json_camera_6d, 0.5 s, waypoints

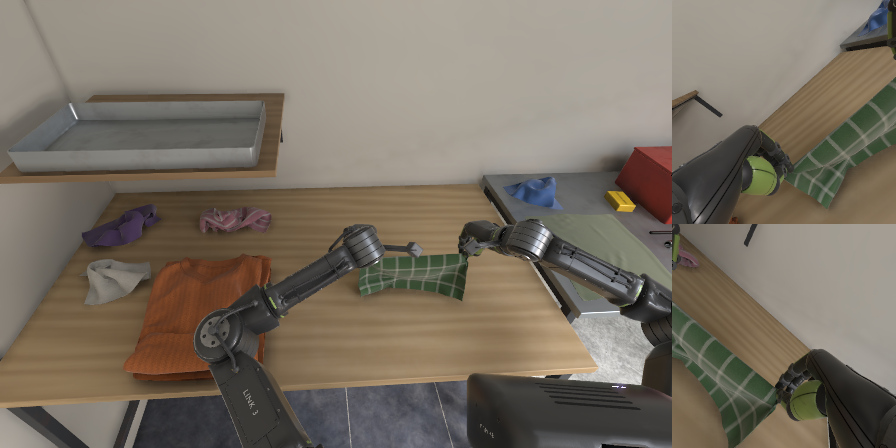R 329 74 906, -5 62 78, -18 -78 60, 0, tips 17 48 121, 21 59 126, 4 54 124, -13 50 122, -27 52 109. L 73 82 892, 0 61 79, -7 79 -61, 0, tips 13 -54 118, 21 -49 124, 2 -56 126, -12 -49 122, -28 -51 110. Base. Camera 777, 1 -76 -65
{"right": {"position": [0.329, 0.074, 0.906], "rotation": [-0.983, 0.113, -0.148, -0.180, -0.776, 0.605], "gripper": 0.000, "thumb": [0.017, 0.048, 0.121], "index": [0.021, 0.059, 0.126], "middle": [0.004, 0.054, 0.124], "ring": [-0.013, 0.050, 0.122], "little": [-0.027, 0.052, 0.109]}, "left": {"position": [0.073, 0.082, 0.892], "rotation": [0.998, 0.054, -0.038, -0.066, 0.789, -0.611], "gripper": 0.000, "thumb": [0.013, -0.054, 0.118], "index": [0.021, -0.049, 0.124], "middle": [0.002, -0.056, 0.126], "ring": [-0.012, -0.049, 0.122], "little": [-0.028, -0.051, 0.110]}, "base": [0.000, 0.000, 0.000]}

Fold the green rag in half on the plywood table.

{"right": {"position": [0.332, 0.127, 0.889], "rotation": [-0.977, 0.129, -0.170, -0.201, -0.821, 0.534], "gripper": 0.000, "thumb": [0.019, 0.069, 0.110], "index": [0.020, 0.039, 0.118], "middle": [0.004, 0.048, 0.121], "ring": [-0.013, 0.052, 0.122], "little": [-0.027, 0.052, 0.109]}, "left": {"position": [0.076, 0.135, 0.877], "rotation": [0.996, 0.071, -0.059, -0.092, 0.830, -0.550], "gripper": 0.000, "thumb": [0.018, -0.068, 0.111], "index": [0.020, -0.038, 0.118], "middle": [0.004, -0.047, 0.121], "ring": [-0.012, -0.049, 0.122], "little": [-0.028, -0.051, 0.110]}, "base": [0.000, 0.000, 0.000]}
